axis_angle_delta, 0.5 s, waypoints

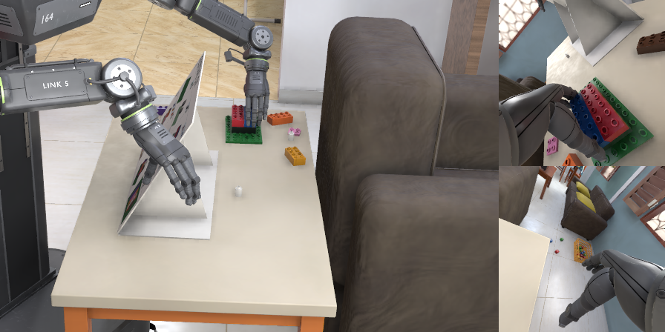R 519 -229 241, 0 0 -100, 100 0 0, 81, tips 13 -10 103, 18 89 104, 3 90 105, -11 90 102, -24 88 86. L 271 538 39, -1 1 -100, -50 87 1, 81, tips 13 11 103, 18 -95 101, 4 -94 103, -10 -88 102, -24 -86 87. Base. Camera 1197 -1279 923, -40 80 -45, 88 47 5

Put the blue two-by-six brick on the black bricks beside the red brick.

right position: 0.1 0.2 0.0; rotation: -0.97 0.25 -0.02 0.1
left position: 0.0 -0.2 0.3; rotation: -0.98 -0.07 0.20 0.7; thumb: 0.1 0.3 -0.1; index: 0.0 -0.5 -0.3; middle: 0.0 -0.4 -0.2; ring: 0.0 -0.4 -0.1; little: 0.0 -0.3 -0.2
base: 0.0 0.0 0.0
